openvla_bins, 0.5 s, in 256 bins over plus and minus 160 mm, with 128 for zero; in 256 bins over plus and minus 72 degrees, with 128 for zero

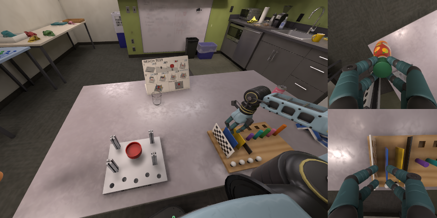R 368 104 619, -1 71 70, 99 -11 13, 16, tips 19 -16 131, 19 16 131, -19 16 131, -19 -16 131. L -613 117 270, 0 71 71, 28 -68 68, 16, tips 19 16 130, 19 -16 130, -19 -13 130, -19 12 130. Base. Camera 1421, 0 -71 -70

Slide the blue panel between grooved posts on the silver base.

130 137 137 128 128 128 36 128 128 128 128 128 128 128 128 128 128 128 128 128 128 128 128 128 128 1 128 128 128 128 128 128 128 128 128 128 128 127 128 128 128
